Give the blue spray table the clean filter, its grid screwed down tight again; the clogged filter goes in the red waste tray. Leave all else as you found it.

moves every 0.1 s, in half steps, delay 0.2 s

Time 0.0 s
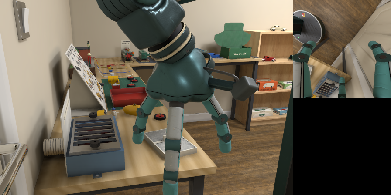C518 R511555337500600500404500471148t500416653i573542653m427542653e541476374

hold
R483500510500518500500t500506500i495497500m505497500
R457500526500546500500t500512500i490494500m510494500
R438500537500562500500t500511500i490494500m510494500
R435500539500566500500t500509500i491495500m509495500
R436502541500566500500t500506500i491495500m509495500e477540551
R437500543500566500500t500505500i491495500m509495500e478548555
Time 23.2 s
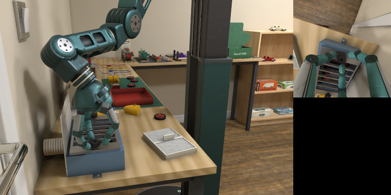C518 R466583403500600500403500522038t500473652i524514652m476514653e486515463

R501502502499534498500
hold
hold
hold
hold
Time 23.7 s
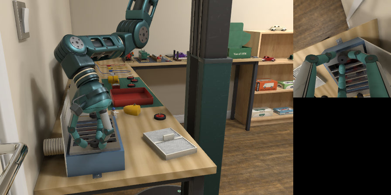C518 R466583403501600499423501564038t500473652i524514652m476514653e489519469

Rt500504500i497498500m504498500
Rt500509500i493496500m509495500
Rt500510500i490494500m509495500
Rt500503499i496498499m505497498
Rt500507497i491495496m509495495
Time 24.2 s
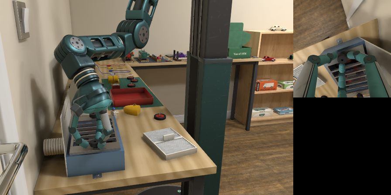C518 R466583403501600500423501564024t500480653i518510652m483510653e489519469

Rt500511494i487492492m515491491
R500498500500486500500t500512494i486492492
R500498500500444503500
R498498501500404503500t500511495
R498498501500388500500
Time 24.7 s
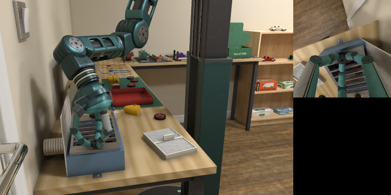C518 R466584403499600499408500540020t500482651i516509651m485509652e488517466

R498498501502384499500
R500498500502384499500
R500498500500384500500
R500498500498384501500
R500498500500386503500
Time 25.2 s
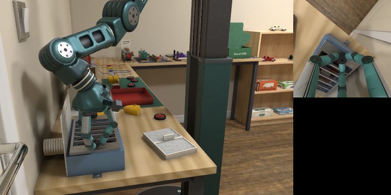C518 R466584403500600499421500438020t500482651i516509651m485509652e481501447

R500498500501386502500
R500498500503384500500
R499498498503386500500
R500498500500386500500
R500498500500386500500
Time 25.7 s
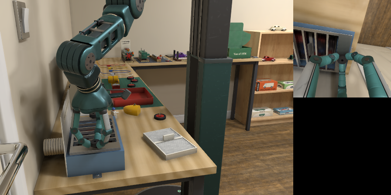C518 R466584403501600500505500400020t500482651i516509651m485509652e489498441

R502498499498386501500
R502498499498384501500
R500498500498384501500
R500498500501384502500
R501498502501386502500
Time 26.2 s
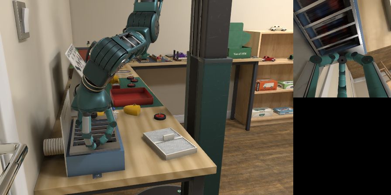C518 R466584403501600500590499457020t500482651i516509651m485509652e500516458

R501498502500386500500
R501498502499386498500
R501498502497390500500m514491492
R501498502497402500500m514491492
R501498502498440501500m514491492
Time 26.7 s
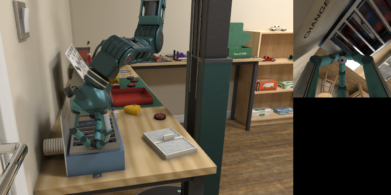C518 R466584403500600501582500558020t500482651i516509651m485509652e503525475

R500498500m514490492
Rm514490492
Rm514490492
Rm514490492
Rm514490492
R501496502m514490492
R501496502500498500500m514490492
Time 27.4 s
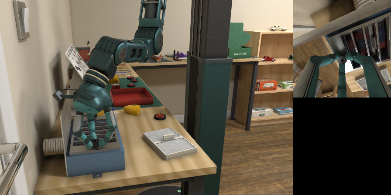C518 R466584403499600500564501577020t500482651i516509651m485509652e503526478

R501496502m514490492
Rm514490492
Rm514490492
Rm513490492
Rt500506498i494496497m507495497
R501496502500502500500t500499500i499500500m501500500
R501496502500504500500i501500500m499500500
R501496502500506500500t500499500i501501500m499501500
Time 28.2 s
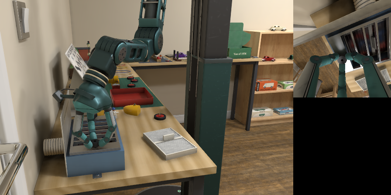C518 R466583403499600500564501577021t500481652i516510652m484509652e503526478

R501496502502530499500t500499499i502501499m498501499
R501498502502570499500t500498499i502501499m498501499
R500500500500600500500t500494500i505503500m495503500
R499500498500610500500t500494501i504503501m495503501
R500498497500614500500t500496501i504502501
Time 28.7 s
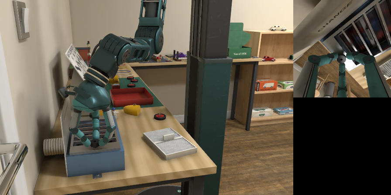C518 R466583404500600500591500540029t500477651i519511651m481511652e503524473

R500500497500614500500i502501501
R499500498501614502500m499501500
R499500498500614500500
R500498500500614500500
R498498501502614499500
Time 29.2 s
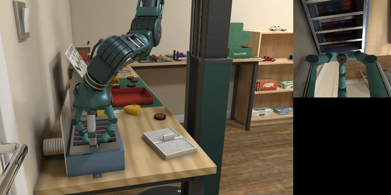C518 R466583403500600500580500440037t500473652i523513652m477513652e499514455

R497498500502614499500
R498500501500612500500
R500500503500612500500
R500500503499614498500
R498498501499614498500
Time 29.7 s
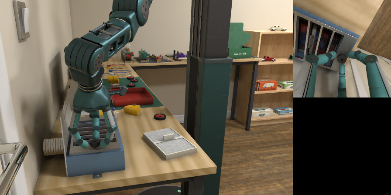C518 R466583403500600500487500401037t500473652i523513652m477513652e487497441

R498500501500614500500
R498500501502614499500
R500502503500614497500
R501500502499614498500
R501500502498614501500
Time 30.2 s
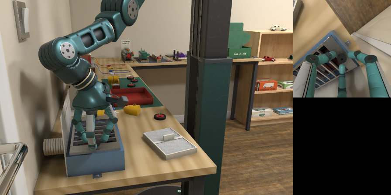C518 R465583403500600500407500464037t500473652i523513652m477513652e481504450

R501500502500614500500
R501502502499614498500
R501504502499592498500
R501502502499548498500
hold
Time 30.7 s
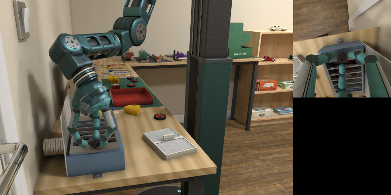C518 R466583403500600500419501559037t500473652i523513652m477513652e489518468

hold
hold
hold
R501502502
hold
R500502500501500502500
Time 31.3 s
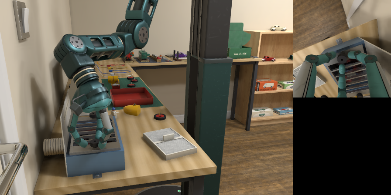C518 R466583403501600499423501564037t500473652i523513652m477513652e489519469

hold
hold
hold
Rt500505500i496498500m504498500
Rt500510500i491495500m509495500
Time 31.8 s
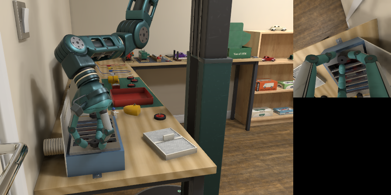C518 R466583403500600500423500564037t500473652i523513652m477513652e489519469

Rt500502499i497498499m503498499
Rt500506497i492495496m509495496
Rt500510495i488493493m513493493
Rt500508498i491495497m508495497
R500498500500478500500t500507498i491495496m509495496
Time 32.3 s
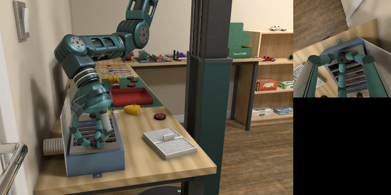C518 R466583403500600500423500564021t500481651i516509651m484509651e489519469

R498500501500434500500t500507498i490494496m510494496
R498500501500400500500t500508497m510494495
R500500500500386500500i489494495m511494495
R500500500500384500500t500510496i487493494m512493494
R500500500502386499500t500512495i486492493m514492493
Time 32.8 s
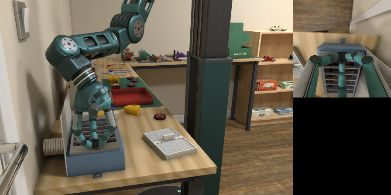C518 R466583403500600499400500505020t500481652i516509651m485509651e484511458

R500500500501386502500i486492492m514492492
R500500500500384503500
R498500501498384501500
R498500501500386500500
R500500500503386500500
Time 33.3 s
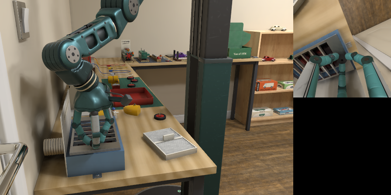C518 R466583403500600499448499414019t500482652i516509651m485509651e483496442

R500500500503386500500
R500500500501386502500
R500500500500384503500
R500500500498384501500
R500500500500386500500
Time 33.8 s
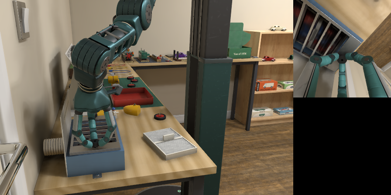C518 R466583403500600500550500413019t500482652i516509651m485509651e495507448

R500500500500386500500
R500500500498386501500
R501500502498384501500
R501500502500384500500
R501500502500388500500
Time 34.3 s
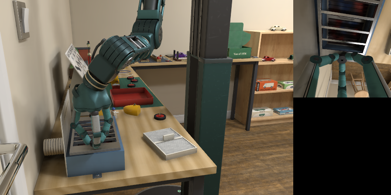C518 R466583403500600500599500514019t500482652i515509651m485509651e502521467

R501500502498392501500
R500500500498406501500
R498498501498448501500
R498498501499484498500
R500500500
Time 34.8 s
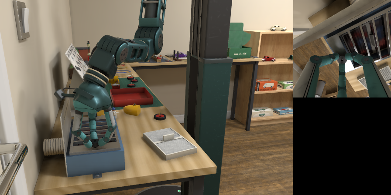C518 R466583403499600500564501577019t500482652i515509651m484509651e503526478

R500500500500500500500
hold
Rt500507497i491495496m510495496
Rt500502499i498499499m502499499
R500500500502502499500t500499500i501500500m499500500
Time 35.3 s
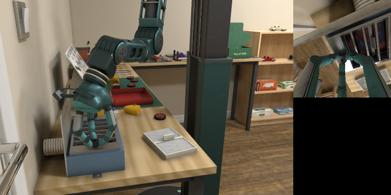C518 R466583403499600500563501577020t500482652i516509651m484509651e503526478

R500500500502506499500t500499500i501501500m499501500
R500500500500520500500t500498500i501501500m499501500
R500500500500556500500t500498500i502501500m498501500
R501498502500588500500t500495500i505503500m495503500
R502498499500604500500t500495500
R500500497500612500500t500496500i504502500
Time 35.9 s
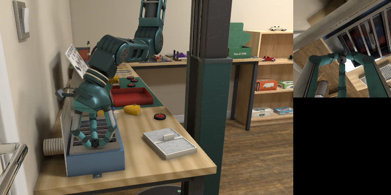C518 R466583403500600500583500555026t500478652i518511652m481511652e503524474

R499500498500614500500i502501501m498501501
R499500498500614500500t500499501i502501501
R499500498502614499500
R499498498502614499500t500499500
R499498498500614500500
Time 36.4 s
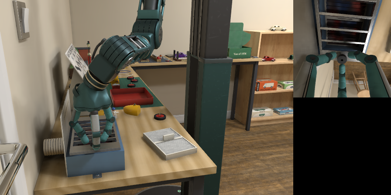C518 R466583403500600500590500456037t500473653i523513653m477513653e499515456

R500500500500612500500
R498500501502612499500
R498498501500614500500
R498498501498614501500
R498500504499614498500
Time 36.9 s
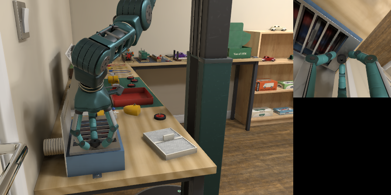C518 R466583403500600500506500400038t500473652i524514653m477513653e488498441

R500500503500614497500
R498500501500614497500
R498500501500614497500
R501500502499614498500
R501500502500612500500
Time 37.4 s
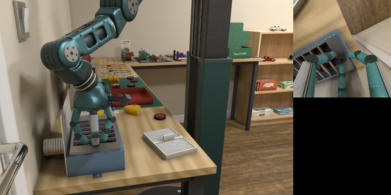C518 R465583403500600500415500447038t500473652i524514653m477513653e481502449

R502502503500614500500
R501502502500614500500
R501502502499606498500
R501500502499566498500
hold
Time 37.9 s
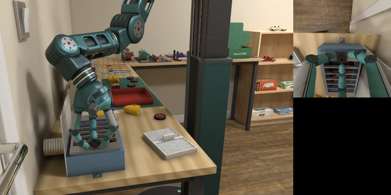C518 R466583403500600500412500547038t500473652i524514653m477513653e488518467

hold
R500502500500500500500
hold
Rt500502500i497498500m503498500
Rt500508500i492496500m508495500
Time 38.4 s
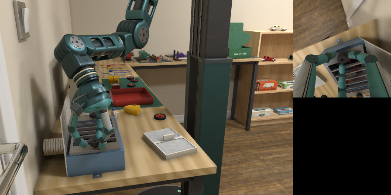C518 R466583403501600500423501564038t500473652i524514653m477513653e489519469

Rt500507500i495497499m505497499
Rt500504499i494497498m506496498
Rt500501500i498499500m502499500
Rt500504500i501500500m503498500
Rm499501501
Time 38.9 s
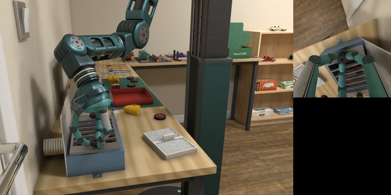C518 R466583403501600500423501563023t500480652i518510652m484510653e489519469

Rt500500499i498499499m502499499
Rt500505498i491495497m508495496
Rt500509495i486492493m514492492
R498500501500492500500t500508496i489494495m512493494
R498500501501452502500
R497500500500410503500
R499500498500390500500t500508497i489494495
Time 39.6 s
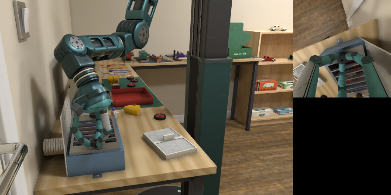C518 R466583403500600500419500558020t500481652i516509652m485509652e488518466

R497500500502386499500t500510496i488493494m513492493
R499500498502384499500t500511495i486492493m515491492
R499500498500384500500
R500500500498382501500
R500498500498382501500m515491491
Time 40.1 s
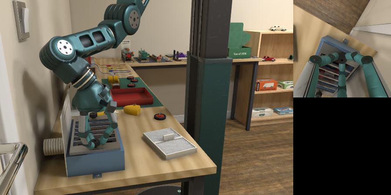C518 R466583403500600500408500462020t500481651i516509651m485509652e481502448

R500498500501384502500
R499500498503384500500
R499500498503384500500
R500498500501384502500
R500500500500384503500
